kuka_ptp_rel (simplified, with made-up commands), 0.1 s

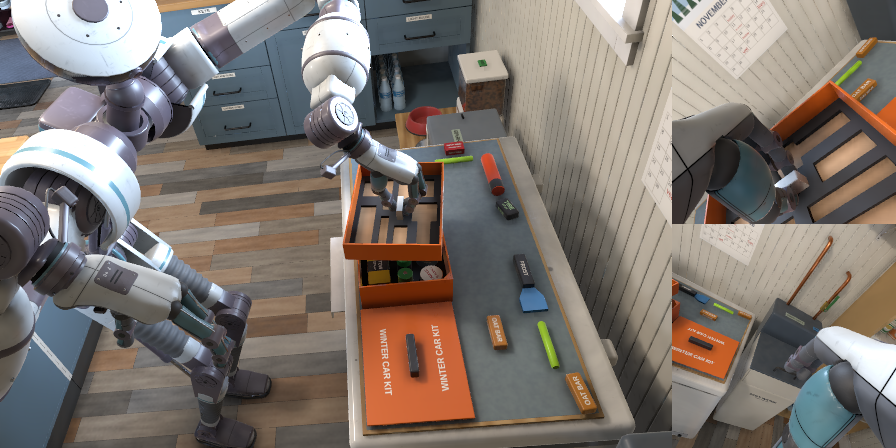R joints 16 76 63 129 91 -107 27, 427 -503 417, 0 -1 -100, 100 0 0, 119, tips 21 -14 152, 30 130 154, 6 130 155. L joints 139 33 -113 124 59 -79 96, 661 36 181, 4 11 -99, -100 -3 -4, 8, tips 22 -43 153, 34 -71 154, 9 -71 154. Torso joints 438. Base. Camera 801 -865 1018, -22 69 -69, 97 19 -13

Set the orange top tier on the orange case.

R: PTP_REL {A1 0.02, A2 0.02, A3 0.02, A4 0.04, A5 0.03, A6 -0.02, A7 0.05}
L: PTP_REL {A1 -0.67, A2 -1.27, A3 0.09, A4 -0.82, A5 0.45, A6 -1.72, A7 2.53}
L: GRIP(0.0)
